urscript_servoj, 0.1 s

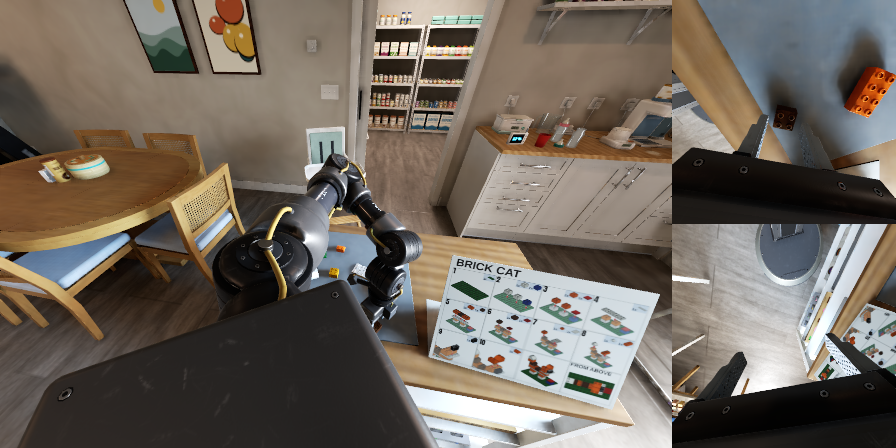R joints 126 22 -93 133 -74 32 -156, 365 -130 369, 0 0 -100, 0 100 0, 110. L joints 79 57 -111 134 -71 -24 94, 322 343 57, 0 0 -100, 94 34 0, 44. Torso joints 804. Base. Head 67 39. Camera 85 78 691, 30 72 -63, 92 -39 0
servoj([2.2024, 0.3879, -1.6182, 2.3127, -1.2930, 0.5560, -2.7224]) # right
rq_move(0) # right
servoj([1.3872, 1.0016, -1.9404, 2.3357, -1.2479, -0.4269, 1.6339]) # left
rq_move(153) # left
set_torso([0.804])
set_base([0.000, 0.000, 0.0000])
set_head([1.1711, 0.6791])

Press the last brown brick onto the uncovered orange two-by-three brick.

servoj([2.2012, 0.3880, -1.6187, 2.3129, -1.2925, 0.5548, -2.7224]) # right
servoj([1.3831, 0.9928, -1.9445, 2.3304, -1.2392, -0.4312, 1.6362]) # left
set_base([0.000, 0.000, -0.0003])
